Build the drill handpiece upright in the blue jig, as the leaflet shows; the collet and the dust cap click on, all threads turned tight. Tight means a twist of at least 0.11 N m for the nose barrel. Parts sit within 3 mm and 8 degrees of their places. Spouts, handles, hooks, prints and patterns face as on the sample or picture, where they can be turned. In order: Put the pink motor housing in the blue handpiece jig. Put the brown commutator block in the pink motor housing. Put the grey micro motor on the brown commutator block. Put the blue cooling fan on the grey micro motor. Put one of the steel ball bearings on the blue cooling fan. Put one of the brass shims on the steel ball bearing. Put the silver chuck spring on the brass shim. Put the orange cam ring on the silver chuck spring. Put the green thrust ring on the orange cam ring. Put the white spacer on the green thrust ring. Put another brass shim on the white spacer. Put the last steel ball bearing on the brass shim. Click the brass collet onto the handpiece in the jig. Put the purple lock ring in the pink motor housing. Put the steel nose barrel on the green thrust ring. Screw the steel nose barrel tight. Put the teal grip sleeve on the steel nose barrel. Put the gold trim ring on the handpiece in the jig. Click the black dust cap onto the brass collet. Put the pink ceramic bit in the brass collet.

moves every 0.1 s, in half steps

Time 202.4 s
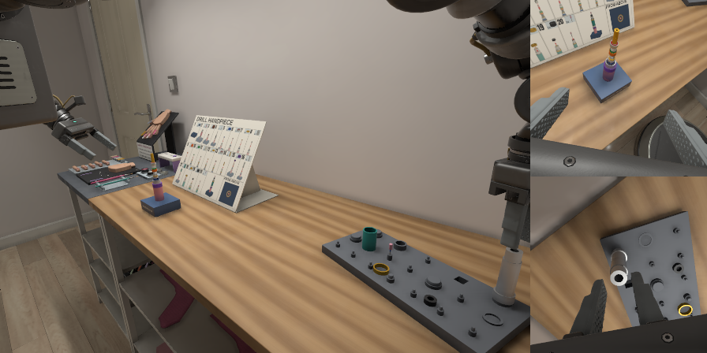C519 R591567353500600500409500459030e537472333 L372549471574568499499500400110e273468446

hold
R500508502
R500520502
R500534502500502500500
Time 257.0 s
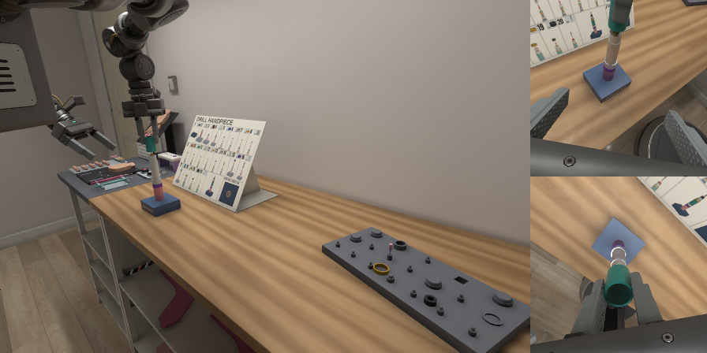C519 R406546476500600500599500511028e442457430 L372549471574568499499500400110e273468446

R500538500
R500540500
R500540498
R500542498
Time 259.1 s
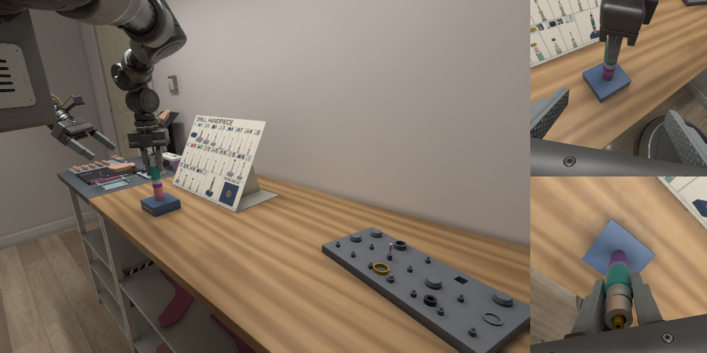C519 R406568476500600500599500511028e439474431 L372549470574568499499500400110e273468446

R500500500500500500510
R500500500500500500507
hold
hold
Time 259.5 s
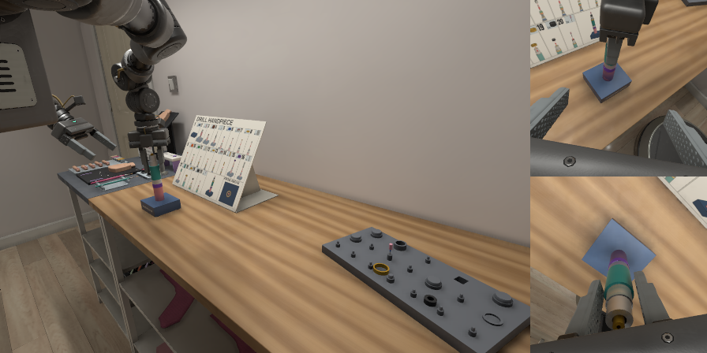C519 R406568476500600500599500511035e438474431 L372549471574568499499500400110e273468446

R502498500
R502488498
R500472498
R500450500e508460502
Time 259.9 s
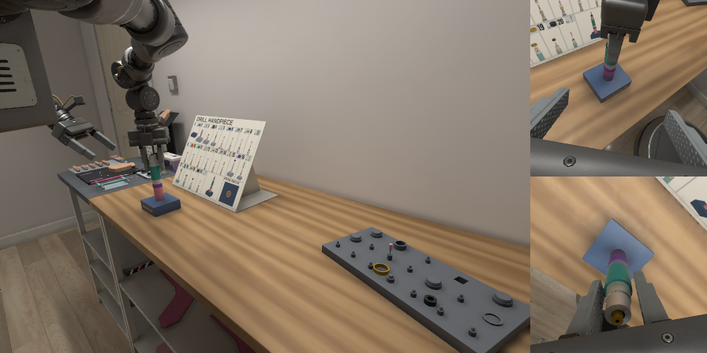C519 R406565476500600500599500511035e440472431 L372549471574568499499500400110e273468446

R500430500e510444500
R502406498e516428499
R506392494
R521392487500498500500
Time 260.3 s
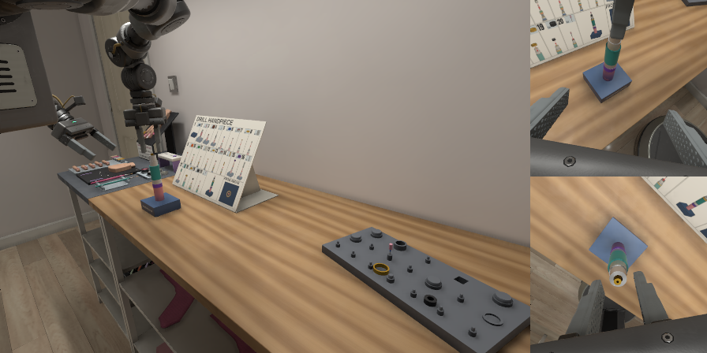C519 R406548476500600500599500511035e443459431 L372549471574568499499500400110e273468446

R539412473500494500500e557418486
R564444458500492500500e583436483
R582476445500490500500e605456478
R593508435498488500500
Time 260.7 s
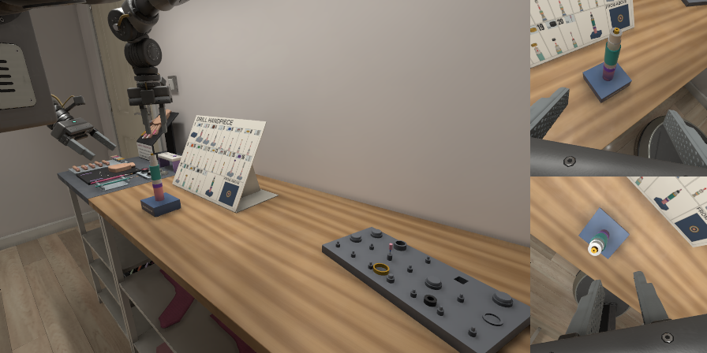C519 R417536468501600501599499516035e458447427 L372549471574568499499500400110e273468446

R597522436498486500500
R597530434498486500500
R597528436500486500500
R595528434500488500500
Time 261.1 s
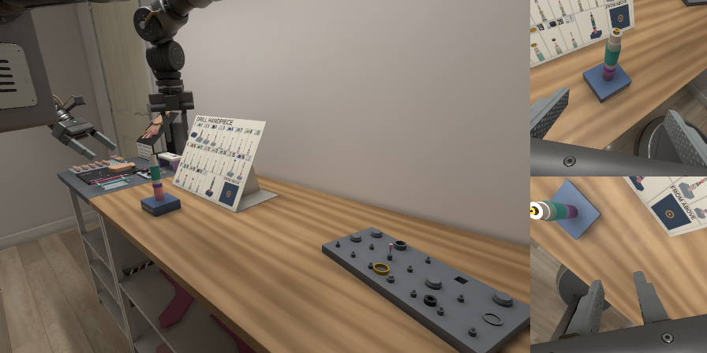C519 R436541455500600501597500525035e480448421 L372549471574568499499500400110e273468446

R595528434498488500500e596506452
R597530434498488500500
R597528436500486500500
R597530436500486500500
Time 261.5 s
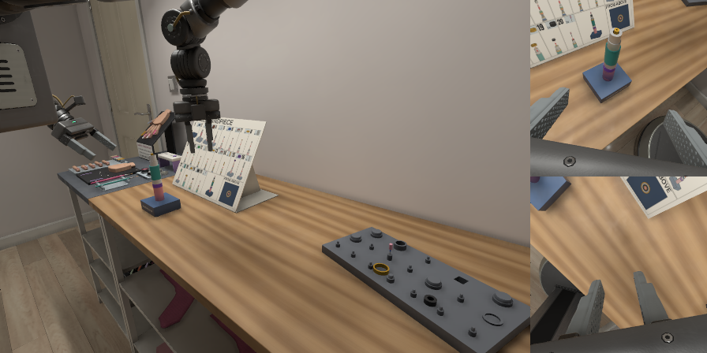C519 R454547442500600501594500534035e499450410 L372549471574568499499500400110e273468446

R595528436500488500500
R595528436498488500500e577514429
R597528434498488500500e573512423
R597528436500486500500
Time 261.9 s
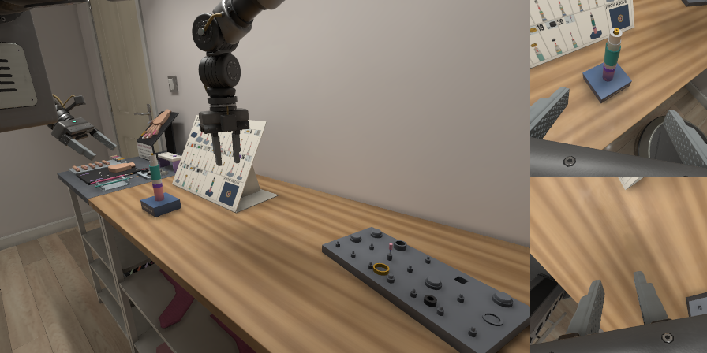C519 R473552429500600500591500542035e515454396 L372549471574568499499500400110e273468446

R595528434500486500500
R595528434500488498500e568538401
R595528436500488498500
R597530436500488498500
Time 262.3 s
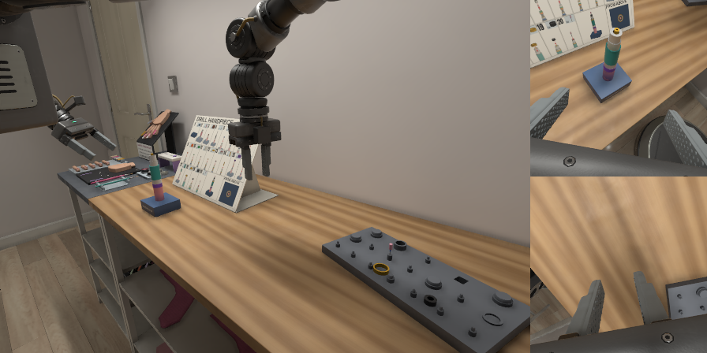C519 R492558416500600500587500550035e528460377 L372550471574568499499500400110e273468446

R597528436500486500500
R595528434500488500500
R595528434500488500500
R597530434500488498500
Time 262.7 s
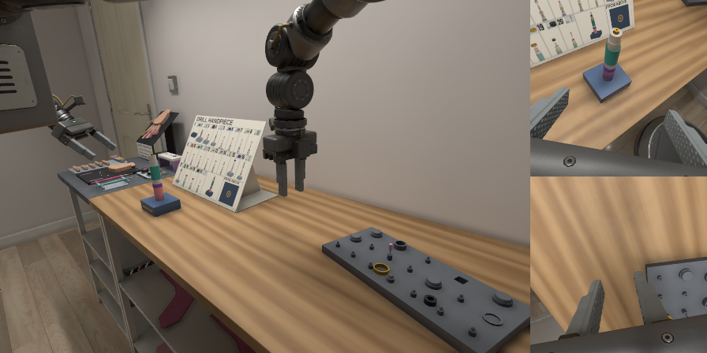C519 R508563405500600500583500556035e535465356 L372549471574568499499500400110e273468446

R597528436500486498500
R595528436500486500500
R595528436500486500500
R595530436500486498500
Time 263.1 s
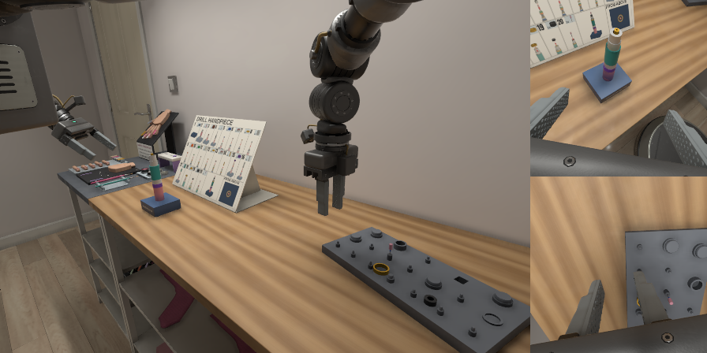C519 R530569390499600500576500565035e537469338 L372549471574568499499500400110e273468446

R592534437500488498500
R584548443500490500500
R572562451500490500500
R549564466500492498500
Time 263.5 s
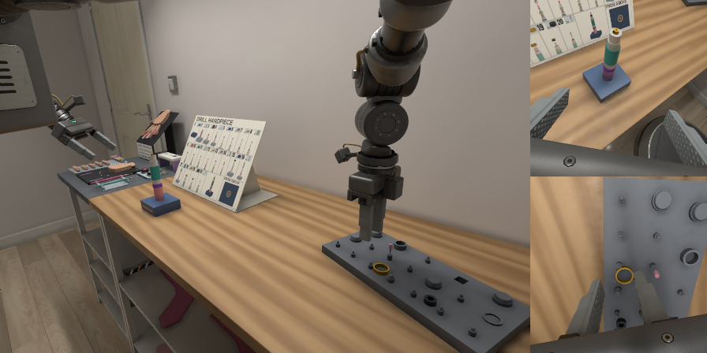C519 R546579379499600500571500570035e537472331 L372549470574568499499500400110e273468446

R527558483
R508540494
R500526498
R498510500500500500500
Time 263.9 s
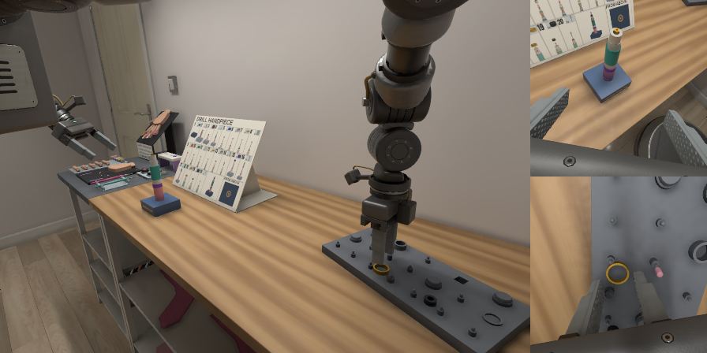C519 R550588376500600500570500572035e537474334 L372549471574568499499500400110e273468446

hold
hold
R500508500
R500518502
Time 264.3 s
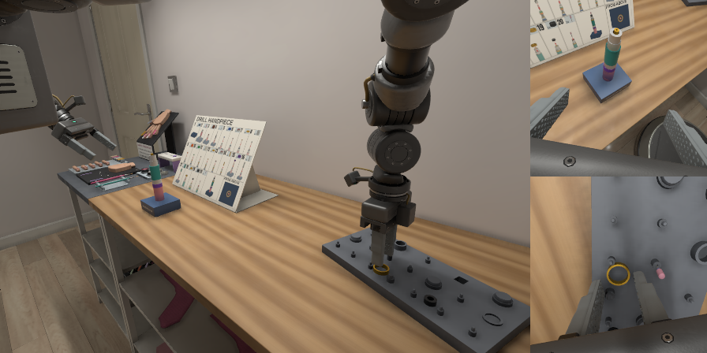C519 R550588376500600500570500572035e537474335 L372549471574568499499500400110e273468446

R498526500e498516512
R498528502e498518510
R500524498e498516506
R500516500
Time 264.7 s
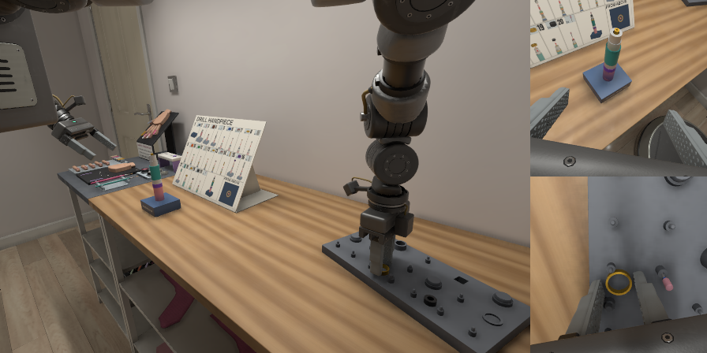C519 R550594376500600500570500572035e537477338 L372549471574568499499500400110e273468446

hold
hold
hold
R500500500500500500465
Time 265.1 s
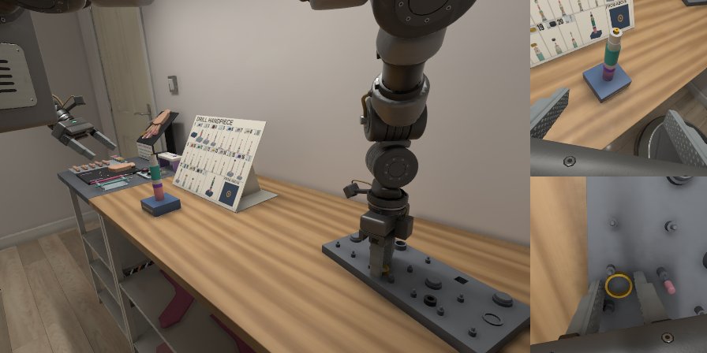C519 R550594376500600500570500572035e537478338 L372549471574568499499500400110e273468446

hold
hold
hold
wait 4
R498486500
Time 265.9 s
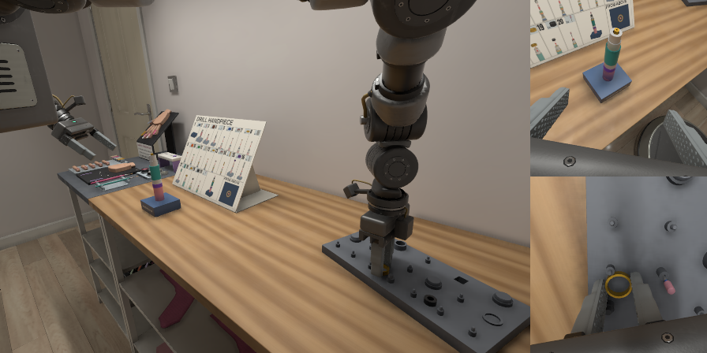C519 R550595376500600500570500572028e537478338 L372549471574568499499500400110e273468446

R494470504500502500500
R479450515500504498500
R459436528500506500500
R434440546500508500500
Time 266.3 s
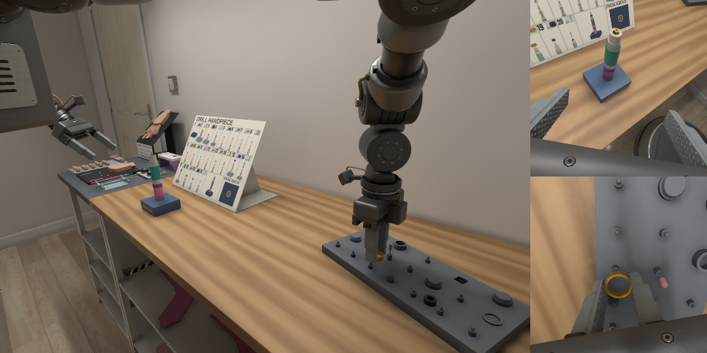C519 R546586379500600501571499570028e537475334 L372549471574568499499500400110e273468446

R416452557500512500500
R405468564498512500500
R403474566498512502500
R403476566500512502500
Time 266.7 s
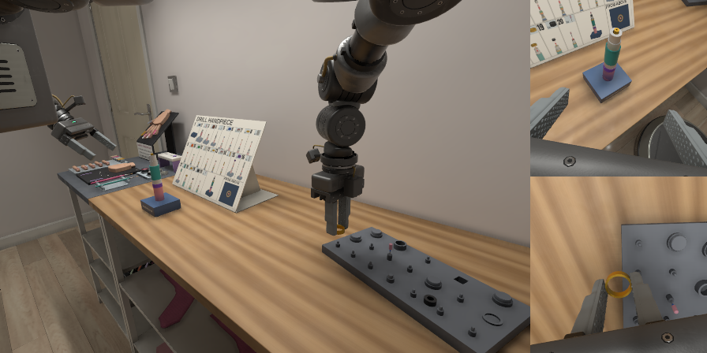C519 R528578391500600500577500564028e537474342 L372549471574568499499500400110e273468446

R403476566500514500500e491498580
R401474566500514500500e487496588
R401474566500514500500e480494595
R401474566500514502500
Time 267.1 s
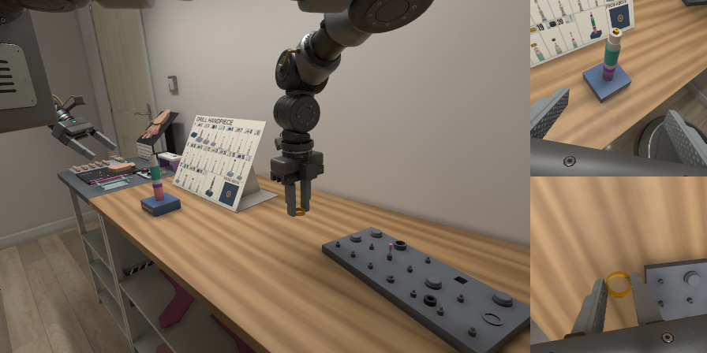C519 R509573404501600500582499557028e535474358 L372549471574568499499500400110e273468446

R401476566500512502500
R401476566500512502500
R401474566500514500500
R401474566500514500500
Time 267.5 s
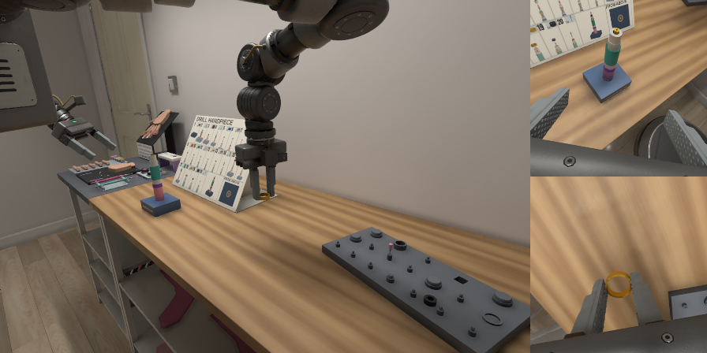C519 R490568417500600500587500549028e528474378 L372549471574568499499500400110e273468446

R401474566500512500500e440488602
R401476566500512500500e432474601
R403476566500514500500e426468597 Le500500500
R403474564500514502500e425478589
